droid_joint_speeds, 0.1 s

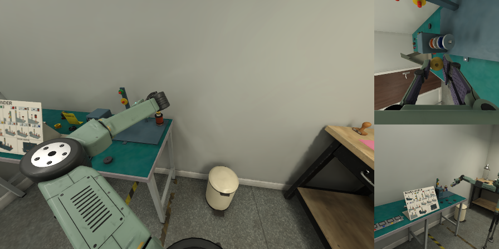R joints -70 104 90 95 136 100 -12, 766 407 199, 19 85 -49, -1 -50 -87, 28. Torso joints 608. Base. Camera 243 12 554, 80 11 -58, 14 -99 0

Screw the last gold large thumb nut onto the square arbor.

[0.46, 0.05, 0.71, -0.20, 0.33, 0.15, -0.70, 0.85, 0.010, 0.000, 0.000, 0.00]
